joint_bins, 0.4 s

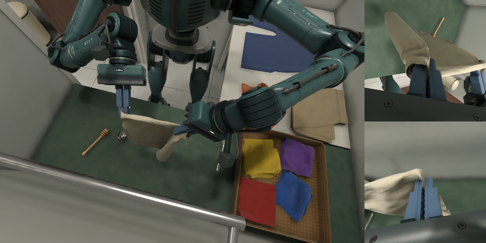R joints 57 27 -52 132 18 -101 57, 484 -75 1117, 86 14 -49, 16 -99 -1, 2. L joints 98 44 -89 95 118 -62 46, 506 79 1109, 9 -64 -76, -5 -76 64, 2. Torso joints 422. Base. Camera 638 89 1530, -36 -2 -93, -17 99 5

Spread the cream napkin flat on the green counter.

128 129 129 129 129 128 128 0 130 129 124 128 131 131 173 0 128 128 128 128
